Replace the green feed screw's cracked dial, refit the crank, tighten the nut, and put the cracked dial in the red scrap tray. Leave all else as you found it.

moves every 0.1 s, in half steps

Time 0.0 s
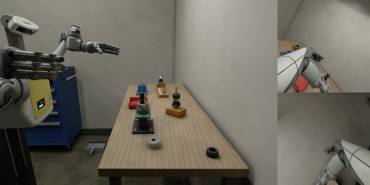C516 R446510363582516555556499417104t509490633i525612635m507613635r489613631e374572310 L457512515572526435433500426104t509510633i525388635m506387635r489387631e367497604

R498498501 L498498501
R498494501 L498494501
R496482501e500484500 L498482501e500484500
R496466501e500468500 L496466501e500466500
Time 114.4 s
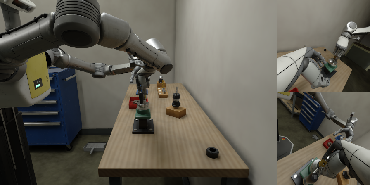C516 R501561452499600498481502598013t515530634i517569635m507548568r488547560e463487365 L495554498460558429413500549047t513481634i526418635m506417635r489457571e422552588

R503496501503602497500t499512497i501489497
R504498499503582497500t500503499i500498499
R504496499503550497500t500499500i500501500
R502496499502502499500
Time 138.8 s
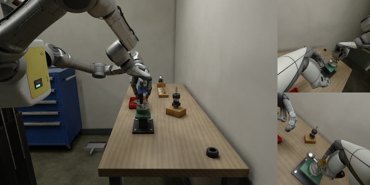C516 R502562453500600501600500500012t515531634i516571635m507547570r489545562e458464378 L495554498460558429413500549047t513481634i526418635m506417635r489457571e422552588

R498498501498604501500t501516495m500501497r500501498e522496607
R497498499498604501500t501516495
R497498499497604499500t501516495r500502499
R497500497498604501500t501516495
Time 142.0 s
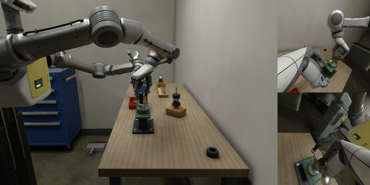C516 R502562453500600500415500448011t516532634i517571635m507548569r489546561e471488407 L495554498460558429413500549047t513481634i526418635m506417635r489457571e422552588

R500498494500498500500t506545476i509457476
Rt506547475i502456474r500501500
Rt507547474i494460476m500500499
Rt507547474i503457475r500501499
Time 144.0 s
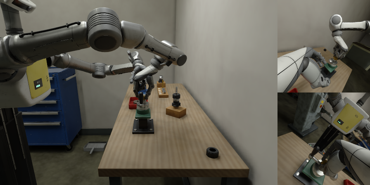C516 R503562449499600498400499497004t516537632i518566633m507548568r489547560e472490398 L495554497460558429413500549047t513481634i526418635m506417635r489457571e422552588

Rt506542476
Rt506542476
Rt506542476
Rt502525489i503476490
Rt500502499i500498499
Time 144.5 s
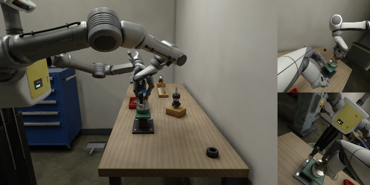C516 R503562449499600498400499497004t516537632i518566633m507548568r489547560e472490398 L495554497460558429413500549047t513481634i526418635m506417635r489457571e422552588

R495494515t500499500i501500500
R497494514i501501500
R496484512
R496468508t501502499i500499499
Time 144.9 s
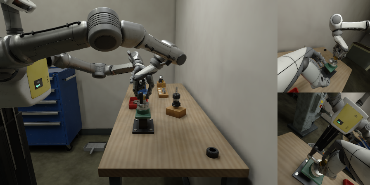C516 R502562451499600498400499497011t516532633i518570634m507548568r489547560e472490398 L495554498460558429413500549047t513481634i526418635m506417635r489457571e422552588

R495446504502498499500t500499499i500502500m500500501r500499501
R497422499500494500500t498490500i499510501m500499506r500498505
R499422485496474499500t497485501i498516502r500499506
R501442468490442497500t497485501i498516501m500500507r500499506
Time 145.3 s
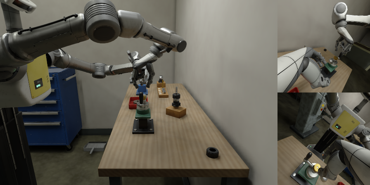C516 R502549451500600498400500492019t515527633i518577635m507547572r489545563e470483400 L495554498460558429413500549047t513481634i526418635m506417635r489457571e422552588

R499464458486418497500t498488500i499514500m500500506r500499506e484454538
R500474453485408493500t498490500i500511500m500500505e474432535
R499476449484406491500i500506500r500499503e466422517
R497476446484406487500i500501500m500500502e463424492
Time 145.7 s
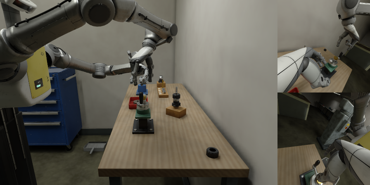C516 R503541441509599491427500431045t512510634i516595635m507547579r489544570e464469404 L495554498460557429413500549047t513481634i526418635m506417635r489457571e422552588

R496476442484408478500i500498500
R496476437484414468500i500497500
R494474432484420455500
R493474428488426443500e442442410
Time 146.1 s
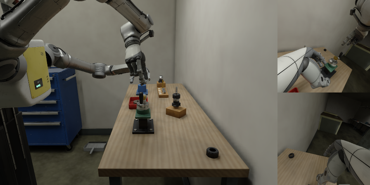C516 R504536428537592493483500402044t512509634i516593635m507547580r489543571e453452392 L495554498460557429413500549047t513481634i526418635m506417635r489457571e422552588

R494476430496436436500e445460403
R494482436505448437500
R494486449508462446500
R496492465508474463500
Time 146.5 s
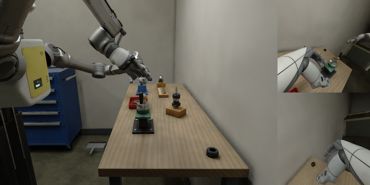C516 R505530416572567516522499402044t512509634i516592635m507547580r489543571e442446372 L495554498460558429413500549047t513481634i526418635m506417635r489457571e422552588

R497494480505484479500
R497498492503494490500
hold
hold
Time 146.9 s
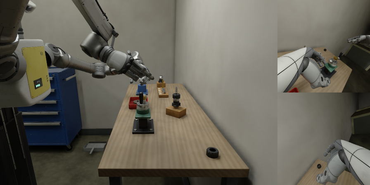C516 R505530414577559523529499404044t512509634i516592635m507547580r489543571e441446368 L495554498460558429413500549047t513481634i526418635m506417635r489457571e422552588

hold
hold
hold
hold
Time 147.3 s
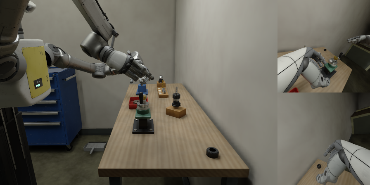C516 R505530414577559523529499404044t512509634i516592635m507547580r489543571e441446368 L495554498460558429413500549047t513481634i526418635m506417635r489457571e422552588

hold
hold
hold
hold
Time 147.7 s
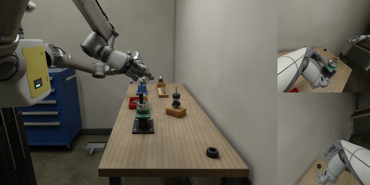C516 R505530414577559523529499404044t512509634i516592635m507547580r489543571e441446368 L495554498460558429413500549047t513481634i526418635m506417635r489457571e422552588

done
